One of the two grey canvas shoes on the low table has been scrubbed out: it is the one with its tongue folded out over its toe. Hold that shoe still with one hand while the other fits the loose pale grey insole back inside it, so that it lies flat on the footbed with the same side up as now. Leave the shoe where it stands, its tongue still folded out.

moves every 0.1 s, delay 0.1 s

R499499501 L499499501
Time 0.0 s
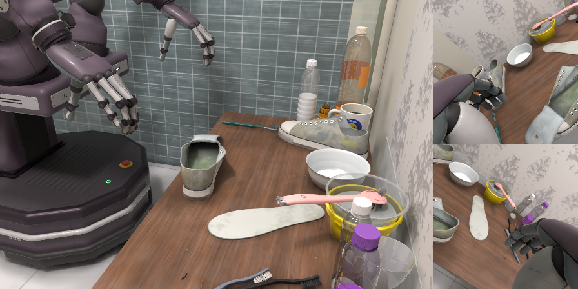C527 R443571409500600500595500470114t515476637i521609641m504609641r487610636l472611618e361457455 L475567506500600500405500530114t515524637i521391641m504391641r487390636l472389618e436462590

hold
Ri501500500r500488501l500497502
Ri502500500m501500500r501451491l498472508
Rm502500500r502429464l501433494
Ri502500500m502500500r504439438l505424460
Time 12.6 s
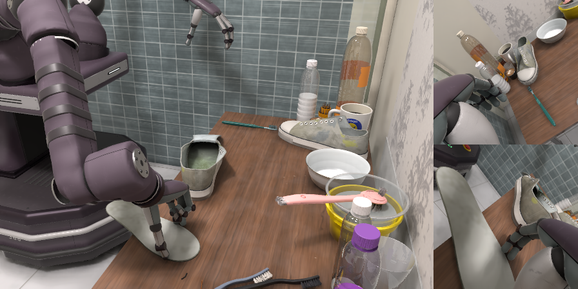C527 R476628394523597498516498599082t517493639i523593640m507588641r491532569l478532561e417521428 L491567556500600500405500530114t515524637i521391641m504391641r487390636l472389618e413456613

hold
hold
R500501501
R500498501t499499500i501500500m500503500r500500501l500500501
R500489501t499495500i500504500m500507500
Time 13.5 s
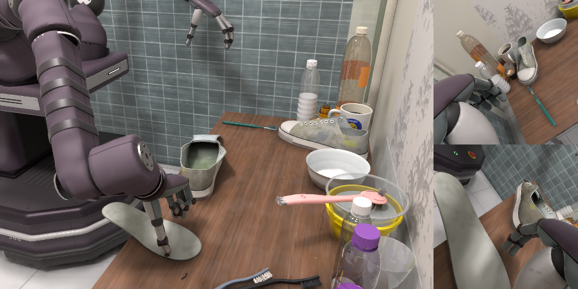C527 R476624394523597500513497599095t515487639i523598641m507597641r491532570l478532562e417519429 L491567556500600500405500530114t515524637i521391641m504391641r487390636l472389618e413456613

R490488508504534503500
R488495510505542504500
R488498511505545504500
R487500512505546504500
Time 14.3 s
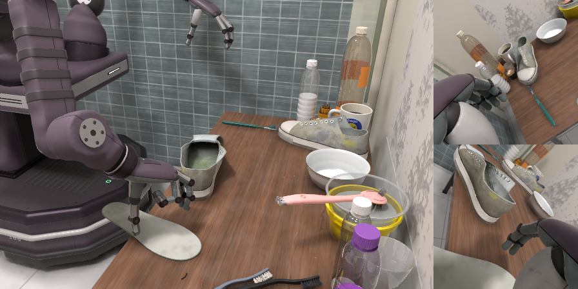C527 R469620399513599494581492558098t515485640i523598641m507599641r491532570l478532562e410495433 L491567556500600500405500530114t515524637i521391641m504391640r487390636l472389618e413456613

R485501511505546505500
R485501511505546505500
R484502511505546505500e516482531
R484502512505547505500e527487540
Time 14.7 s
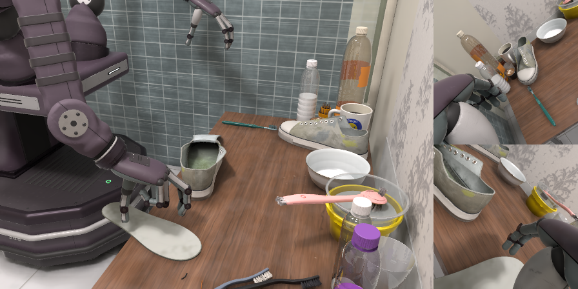C527 R465620402506600496599494511098t515485640i523598641m507599641r491532570l478532562e407488438 L491567556500600500405500530114t515524637i521391641m504391641r487390636l472389618e413456613

R484502511504547504500e535491549
R485501510502547503500e541496557
R485500510501547502500e544502564
R486499509499547501500
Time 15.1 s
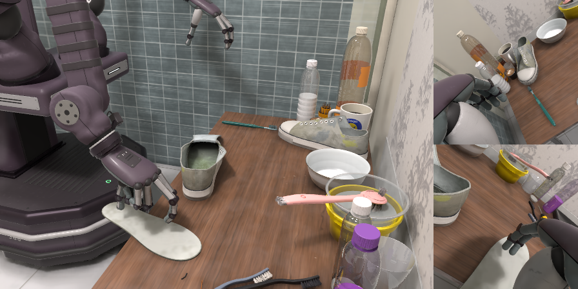C527 R459621406501600501592499461098t515485640i523598641m507599641r491532570l478532562e416484450 L491567556500600500405500530114t515524637i521391641m504391641r487390636l472389618e413456613

R487500509499547501500
R487500509498547501500
R488500509498547501500
R488499509498547500500
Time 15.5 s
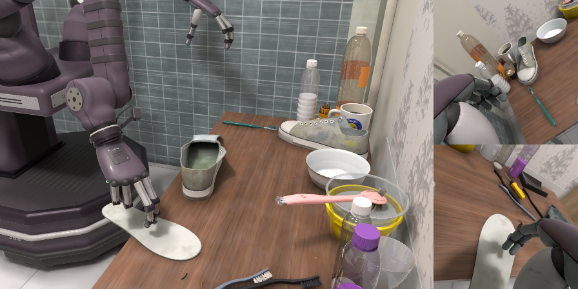C527 R454622409500600502562502421098t515485640i523598641m507599641r491532570l478532562e429487470 L491567556500600500405500530114t515524637i521391641m504391641r487390636l472389618e413456613

R489499509498547500500
R490499509498547500500
R491498509498546500500
R492498509498546500500e512576579
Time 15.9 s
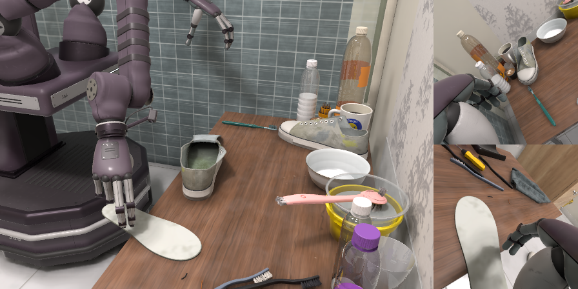C527 R449623413500600502515502401098t515485640i523598641m507599641r491532570l478532562e440500498 L491567556500600500405500530114t515524637i521391641m504391641r487390636l472389618e413456613

R491498509498546500500e506571558
R490499509498547500500e502562541
R489499508499545501500e502550523
R492500506499533501500e501533512
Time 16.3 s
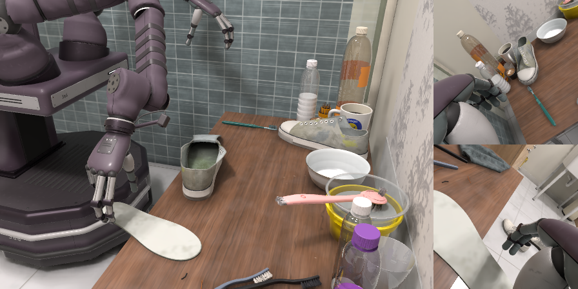C527 R445623416501600501465501406098t515485640i523598641m507599641r491532570l478532562e443521518 L491567556500600500405500530114t515524637i521391641m504391641r487390636l472389618e413456613

hold
hold
hold
hold
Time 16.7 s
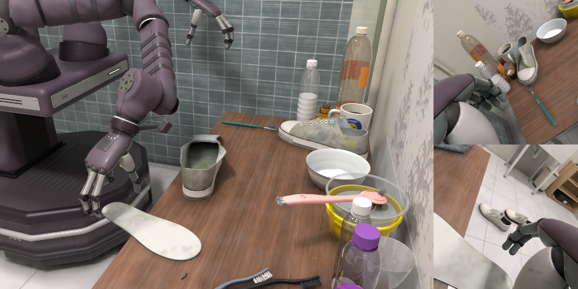C527 R443623418500600500440500420098t515485640i523598641m507599641r491532570l478532562e443529521 L491567556500600500405500530114t515524637i521391641m504391641r487390636l472389618e413456613

hold
hold
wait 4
R499510499t500506500i500495500m500495500
R499519499
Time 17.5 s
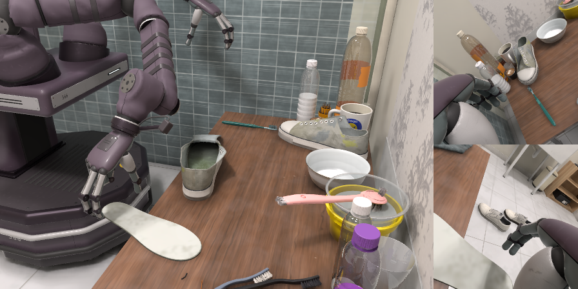C527 R444623417500600500440500420098t515485640i523598641m507599641r491532570l478532562e443529521 L491567556500600500405500530114t515524637i521391641m504391641r487390636l472389618e413456613

R499526499i500495500m500495500
R499527500t500505500i500495500m500495500
R499526500t500501500i500499500m500499500
R499525500t500505500i500497500m500498499
